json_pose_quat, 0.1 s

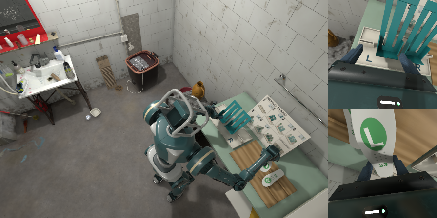R 544 -456 950, 33 -10 -94, -36 91 -22, 57. L 547 35 960, 76 -17 -63, -22 -98 0, 104. Base. Camera -344 -361 2292, 35 44 -83, 78 -63 0
{"right": {"position": [0.544, -0.456, 0.950], "rotation": [0.151, -0.201, 0.964, -0.084], "gripper": 0.057}, "left": {"position": [0.547, 0.035, 0.960], "rotation": [0.049, 0.897, -0.098, 0.428], "gripper": 0.104}, "base": [0.000, 0.000, 0.000]}

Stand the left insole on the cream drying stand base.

{"right": {"position": [0.557, -0.404, 0.973], "rotation": [0.142, -0.350, 0.919, -0.110], "gripper": 0.047}, "left": {"position": [0.530, 0.095, 0.986], "rotation": [0.043, 0.907, -0.096, 0.407]}}
